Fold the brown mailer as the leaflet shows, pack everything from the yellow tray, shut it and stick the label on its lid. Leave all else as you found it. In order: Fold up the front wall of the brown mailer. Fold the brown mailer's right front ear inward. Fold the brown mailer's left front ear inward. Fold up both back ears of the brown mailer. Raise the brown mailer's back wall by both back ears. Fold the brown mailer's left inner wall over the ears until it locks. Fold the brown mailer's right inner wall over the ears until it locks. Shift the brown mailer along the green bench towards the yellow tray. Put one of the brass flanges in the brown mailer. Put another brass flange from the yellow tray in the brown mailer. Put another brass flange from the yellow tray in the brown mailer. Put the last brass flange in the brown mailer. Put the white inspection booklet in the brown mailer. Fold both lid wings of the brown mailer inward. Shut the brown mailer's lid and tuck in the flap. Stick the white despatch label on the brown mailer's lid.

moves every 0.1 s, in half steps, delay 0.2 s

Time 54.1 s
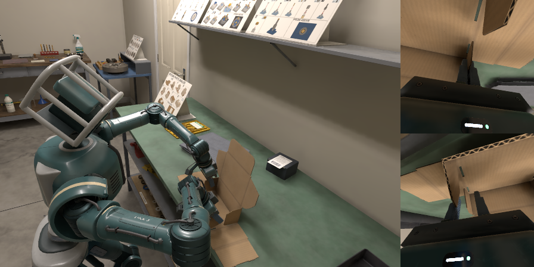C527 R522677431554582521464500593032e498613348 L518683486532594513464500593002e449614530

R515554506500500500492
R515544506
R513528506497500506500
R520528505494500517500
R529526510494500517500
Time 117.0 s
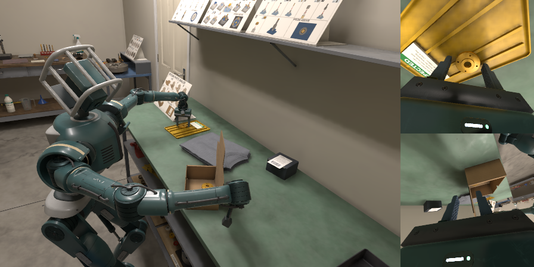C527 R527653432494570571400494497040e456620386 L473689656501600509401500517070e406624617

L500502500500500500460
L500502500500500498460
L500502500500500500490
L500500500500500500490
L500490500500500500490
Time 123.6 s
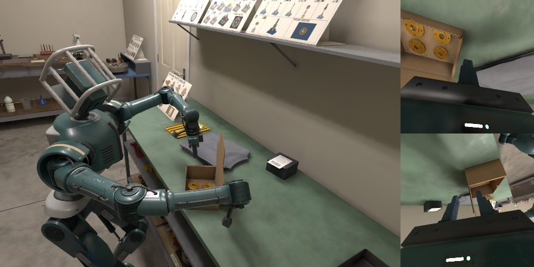C527 R527653432494570571400494497040e456620386 L499664519516599499487503599000e453609587

L515508556486442482500
L511508572488448484500
L508510588490454487500e442514555
L504510603490458487500e430514557
L501508611492462487500
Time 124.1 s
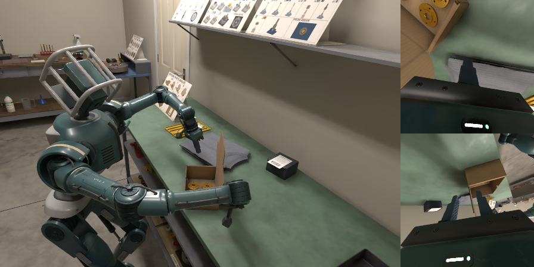C527 R527653432494570571400494497040e456620386 L502667536532595499442520579000e441613600

L501510615491464489500
L500512617491464489500
L500510617493464489500
L501510615493464489500
L503510615491464489500
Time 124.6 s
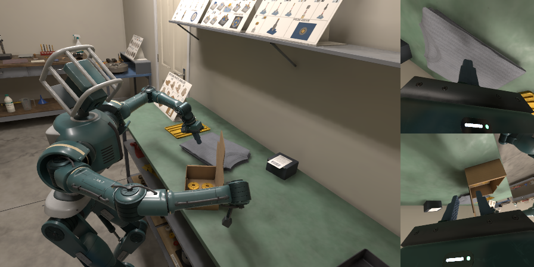C527 R527653432494570571400494497040e456620386 L503669563541591504423533555000e424618611

L500510617491464489500
L500510619491464489500
L500510617494464487500
L501510615493464489500
L501510615491462489500
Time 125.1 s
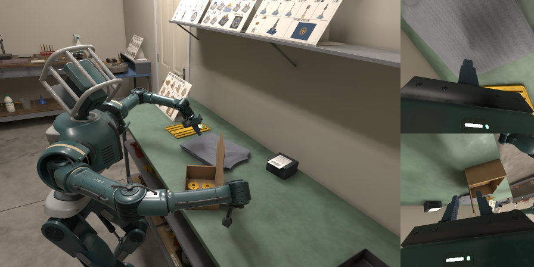C527 R527653432494570571400494497040e456620386 L503672595548587512413544523000e407624617

L498508617491462489500
L498508619492464487500
L498510619494464487500
L498512617493464489500
L498510617491464489500
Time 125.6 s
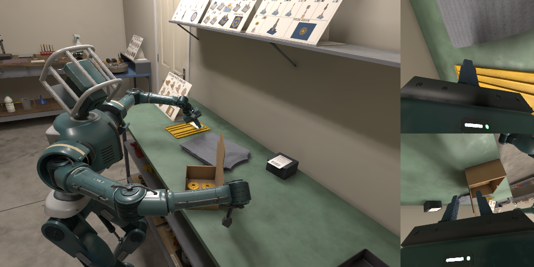C527 R527653432494570571400494497040e456620386 L503674627551583522417554490000e400625618

L499508613491464489500
L500508605493466489500
L500508589495472491500
L501504551497484494500
L502500516
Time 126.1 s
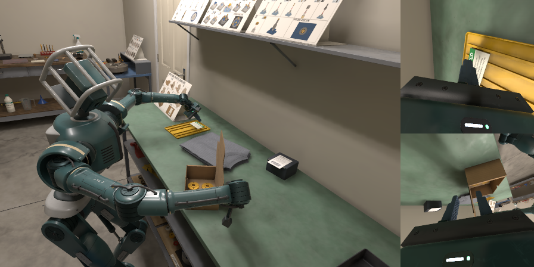C527 R527653432494570571400495497040e456620386 L502677658550580533431560460000e403625617

hold
L500500498
L502506500
L519528511
L534552517500502500500
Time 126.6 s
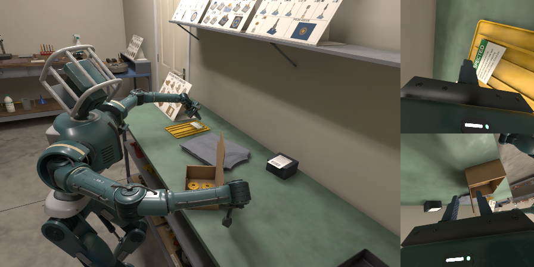C527 R527653432494570571400494497040e456620386 L503678664550579536436561454000e406626617

L527552512
L506536503
L493516495
L487504490500500502500
L471502478490500515500
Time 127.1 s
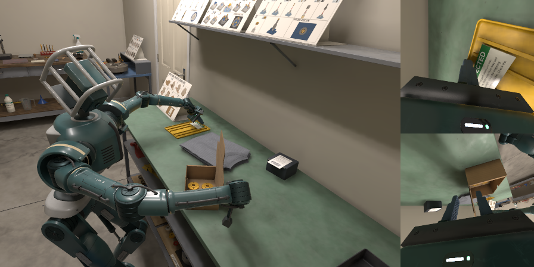C527 R527653432494570571400494497040e456620386 L507688667550579535435561454000e414628615

L452502465480500528500
L441502458477502533500
L441502460477502533500
L467486475480500528500
L491470493485500520540
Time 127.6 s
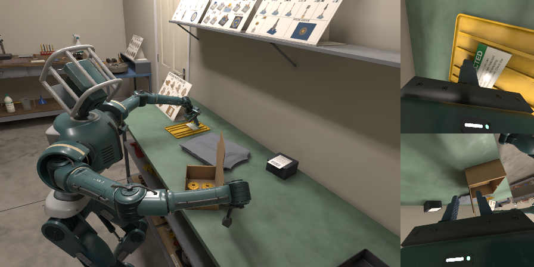C527 R527653432494570571400494497040e456620386 L497688660536590526426545449000e410626616

L499472496490500515540
L491484493494500513540
L487492490496500514540
L487492490496500514540
L487490490494498511540
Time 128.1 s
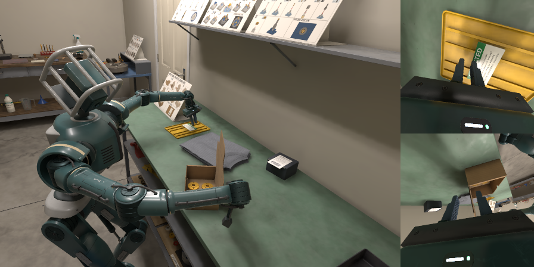C527 R527653432494570571400494497040e456620386 L492683656519597515420524445020e415625615

L485492490494498511540
L485492490496500512535
L487492488496500512500
L487490488494500511500
L487490490494500513500
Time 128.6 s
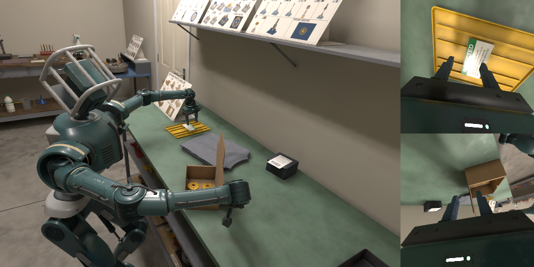C527 R527653432494570571400494497040e456620386 L488681653508599511419513443065e417624614

L487492490496500514500
L487492490496500512500
L491496493
L496498497
hold
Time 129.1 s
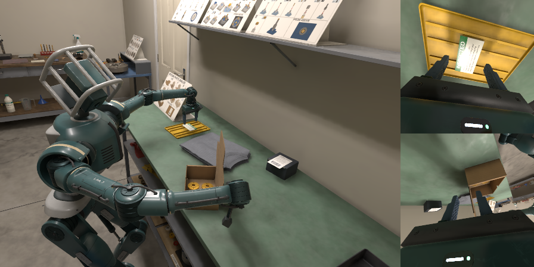C527 R527653432494570571400494497040e456620386 L485678650496600506418500443082e420623613

hold
L501528506500500500492
L501552510
L499552508
L499536504
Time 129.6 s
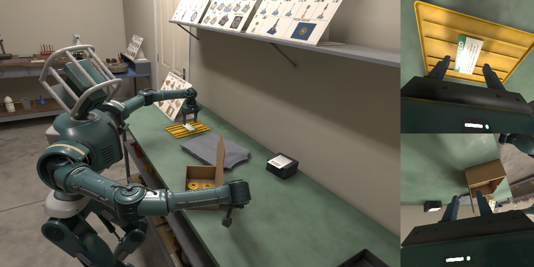C527 R527653432494570571400494497040e456620386 L485684651496600506418500443074e421625613

L500520500
L500510500
hold
hold
L500500500500500500460
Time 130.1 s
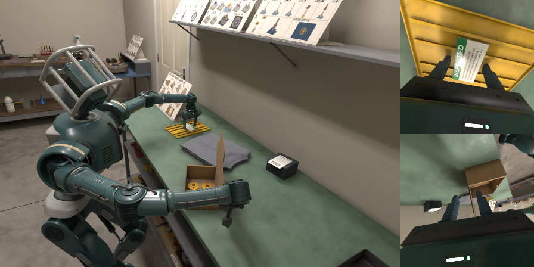C527 R527653432494570571400494497040e456620386 L485689652496600506418500443074e421626613

L500500500500500500460
L500500500500500500460
L500500500500500500460
L500500500500500500490
L500500500500500500490
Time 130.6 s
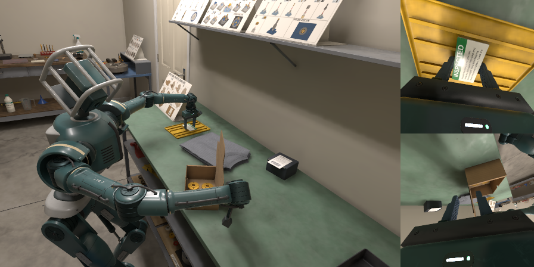C527 R527653432494570571400494497040e456620386 L484689652496600506418500443057e421626613

L500498500500500500490
L500488500
L500474500
L500452498
L501438496
L500456498
hold
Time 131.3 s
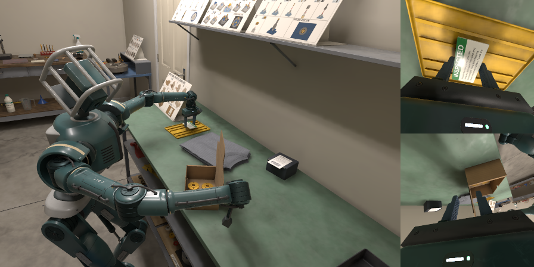C527 R527653432494570571400494497040e456620386 L485684652496600506418500443057e421625613

hold
hold
hold
hold
L504496452500518500500
L507490404500534500500
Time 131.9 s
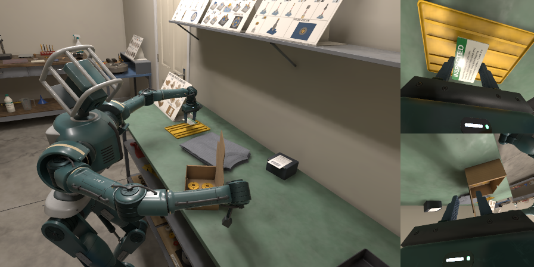C527 R527653432494570571400494497040e456620386 L485678651496600506418500443057e420624613

L505486384502540500500
L507488384500542500500e475494505
L507490384500544500500e486492500
L507490384498542500500
L508490382500542502500
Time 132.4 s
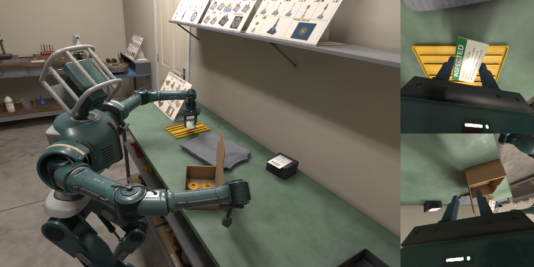C527 R527653432494570571400494497040e456620386 L486676629498600508405501468057e413623615

L508488382500542502500
L508488382500544500500
L508488382500542500500
L507490384500542500500
L508490382500542500500e545484482
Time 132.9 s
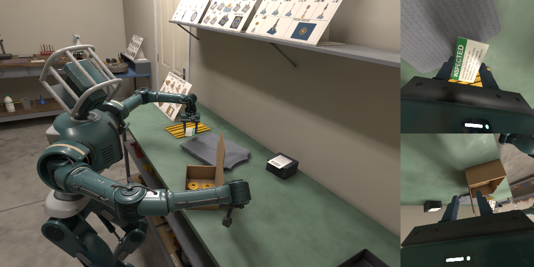C527 R527653432494570571400494497040e456620386 L488673595502600509401501512057e418622614

L507490384498542500500
L507488386500542500500
L507490386500542500500
L507488384500542500500
L507490384500542500500
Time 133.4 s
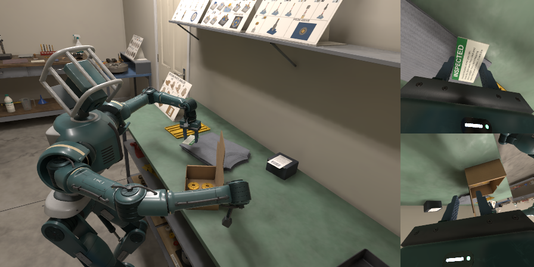C527 R527653432494570571400494497040e456620386 L490670566505600508411501546057e429619609

L509490386500542500500
L514490397500546500500e562484444
L522490408500550498500e554484445
L532490426500556498500
L540490441500562500500
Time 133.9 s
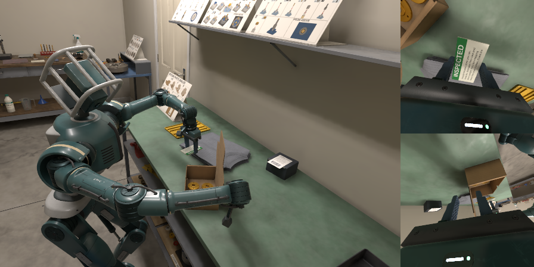C527 R527653432494570571400494497040e456620386 L493668536508599507437500577057e447616595

L542490445500564500500
L540492441500560498500
L530496427500544498500
L518500414500528498500
L506502398500514498500
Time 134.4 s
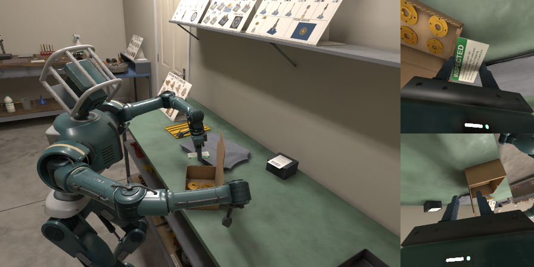C527 R527653432494570571400494497040e456620386 L503665518510599502488500599057e458615581

L496504391
L494514396
L498530411e520506426
L502560442
L506586473
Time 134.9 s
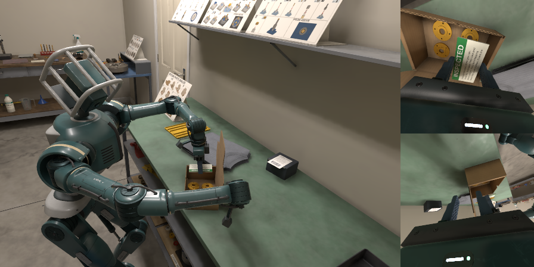C527 R527653432494570571400494497040e456620386 L504667489511599501501499600057e468615555

L507596493
L504586499498500500510
L502550500498500500509
hold
hold
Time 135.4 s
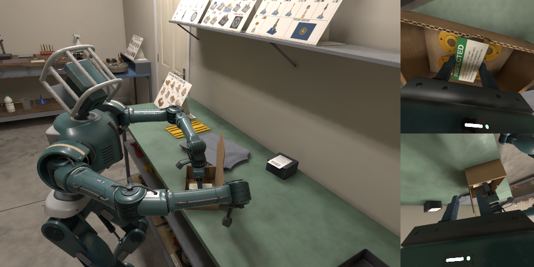C527 R527653432494570571400494497040e456620386 L505689483511599500501500600065e470625552

hold
L500500500
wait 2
L496450499
L492404503502500500474
L492394517
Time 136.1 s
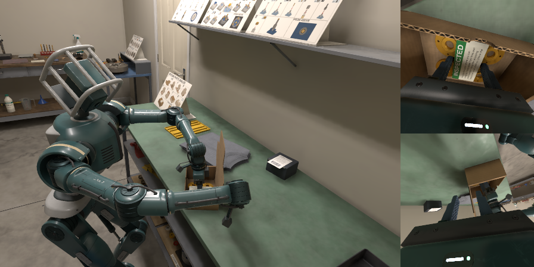C527 R527653432494570571400494497040e456620386 L505689483511599500500500600066e470625552

L493418537
L501446569
L505472596
L507486612
L507492616498496502500
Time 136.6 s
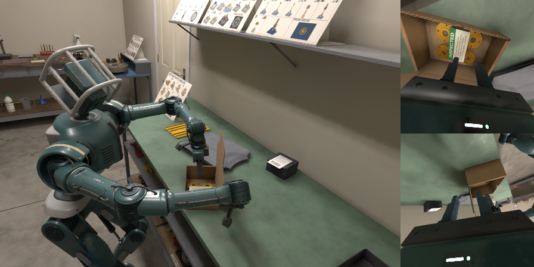C527 R527653432494570571400494497040e456620386 L504667494511599501500499600040e467615560

L504496618496484503500
L502500617495470507500e453502578
L500502617492458511500
L501502611490448513500
L507498586488442513500
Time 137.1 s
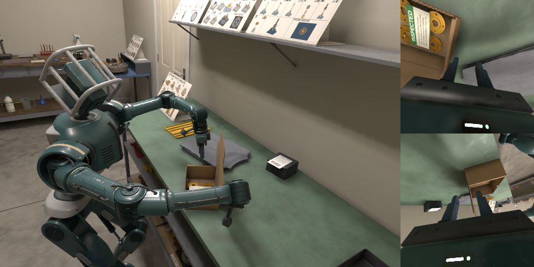C527 R527653432494570571400494497040e456620386 L505665526508600498485503599040e456615584

L517486553488438515500
L528474516488436515500
L538468489488436515500
L541464477486436514500
L544464476486436516500
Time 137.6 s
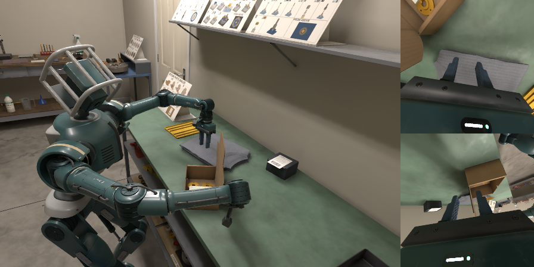C527 R527653432494570571400494497040e456620386 L511661540498599487429508570040e451616591

L542464475486436514500
L542464475486436514500e523480465
L539466477488440513500
L535472482490450511500
L520484489493470507500
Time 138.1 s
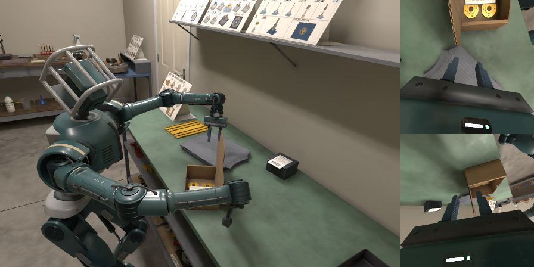C527 R527653432494570571400494497040e456620386 L522651534496596473402501517040e458612581

hold
hold
hold
hold
hold
hold
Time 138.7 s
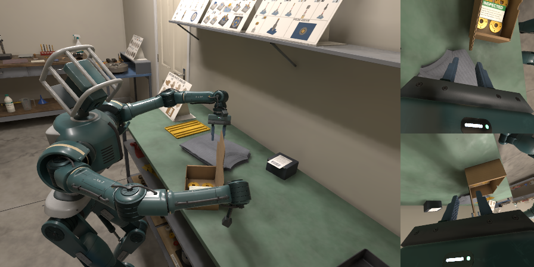C527 R527653432494570571400494497040e456620386 L525649532497595469400499504040e459612579

hold
R496500528498502498500 L498502473
R493500554499504494500 L497502445500498500500
R490500563499506494500 L495502431
R490500559501506494489 L495500435500498500489
R495500540 L497500461
L500500488
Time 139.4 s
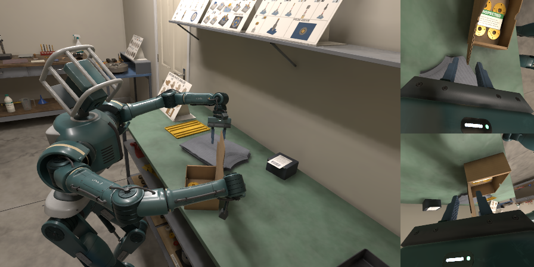C527 R526653441498571570400497500040e455620384 L524649523498595469400499503040e461611575

hold
R500500500500500500489 L500500500500500500489
hold
hold
hold
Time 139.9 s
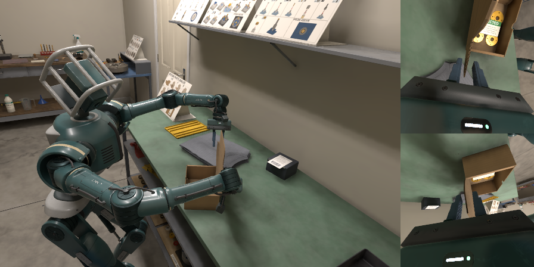C527 R525653446500571571400499501020e454621383 L524649518498595470400499503020e462611573

R500500500500500500482 L500500500500500500482
hold
hold
hold
R498500500500504500500 L498500500500496500500
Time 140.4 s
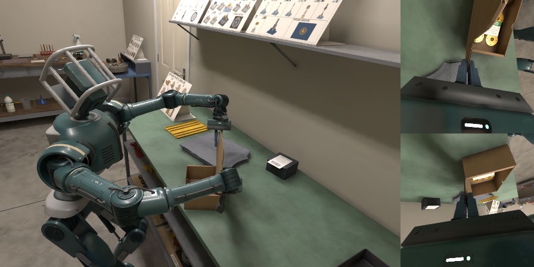C527 R525653446500571571400499501003e454621383 L524649518498595470400499503003e462611573

R490500501498528500500e471484460 L490500499500474500500
R480500501498552500500 L480500497500450500500
R471500506498566498500 L474500495500434500500
R470500510498570500500e442458448 L475500491500428502500
R474500513498566500500e457440472 L479500489500430502500
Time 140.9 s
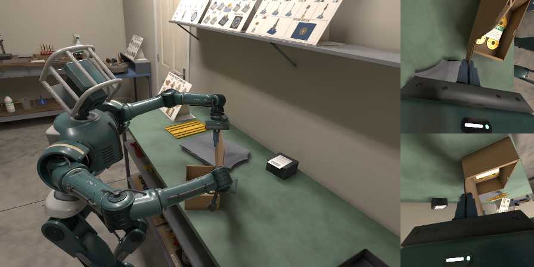C527 R522653446519571568404499527002e445617372 L521649518507595471403500477002e458610580

R478500515498556500500e475440493 L483500488500440502500
R482500516500550502500e489442509 L485500488500446502500
R483500518500548502500e500450518 L487500488499446504500
R485500518498550502500e513472522 L488500486499448504500
R487500520498550500500e527496526 L490502485500448502500
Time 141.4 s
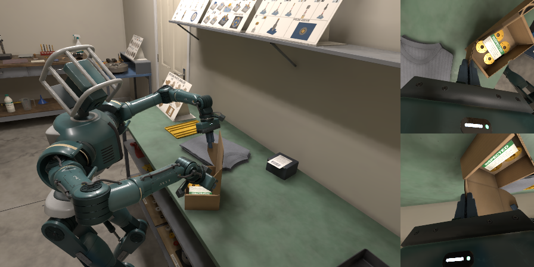C527 R517653449550571549430500571002e438605369 L516649515521595478427500431002e455607583

R491500525500558500500 L490502481500438502500
R492500531500568500500 L491502477500428502500
R495500534500572500500 L493502475500426502500e514470453
R498500532500568500500e556472606 L497502477498430502500e515472450
R499500522500544500500 L498502484498454502500
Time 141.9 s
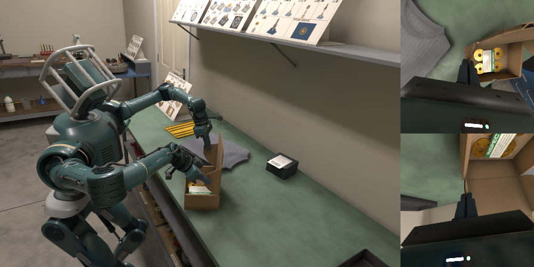C527 R513653455569571516477500597002e446599379 L514649510530595493476501403002e457601577

R499500510500516498500 L499504494498482500500
R492508503500502484500 L488510500498496486500
R482516502498500467500 L473516502498500469500
R477522503499500460500 L467522502499500462500
R480524501499500460500 L469526502499500462500
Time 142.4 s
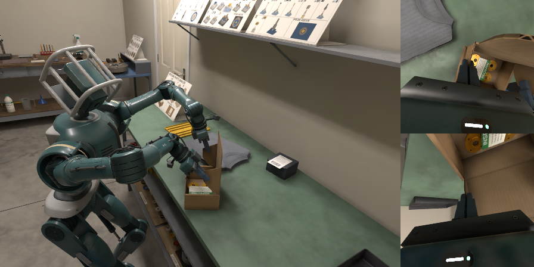C527 R511654459576564492511499599002e455597394 L512650507539592504510500401002e457597574

R482526502499500460500 L472528500499500462500
R482528502499500460500e527536536 L471532502497500461500
R486530502499500460500e528540544 L473534502497500461500
R488528502499500464500 L476534501497500463500
R494520501499500478500 L484524498497500477500
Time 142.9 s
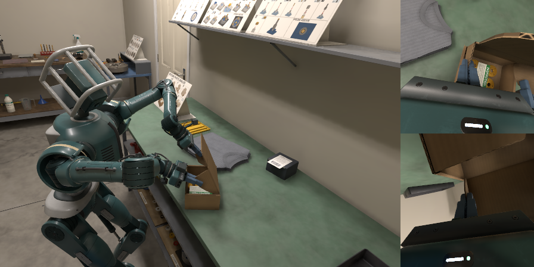C527 R506660459594532492510495599002e460605400 L504656507570571504509497400002e456598577

R498508500
hold
hold
R503502494490490503500e493494479 L496504499497502504520
R503502490484480502500e485492458 L490502499
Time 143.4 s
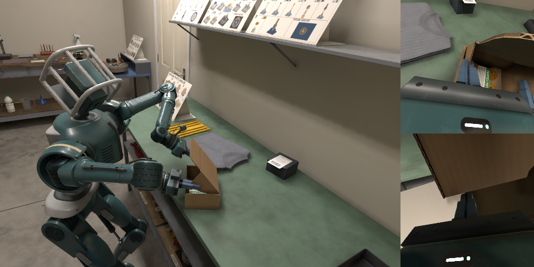C527 R504664460599514493508493599002e463611405 L502660507583556504508494401002e458601575

R503502492488484502500e487496464 L466480497
R503502496494494501500 L446458499501504504526
L460456515516518514500
L488464533531536524500e441462561
L501466540536546529500
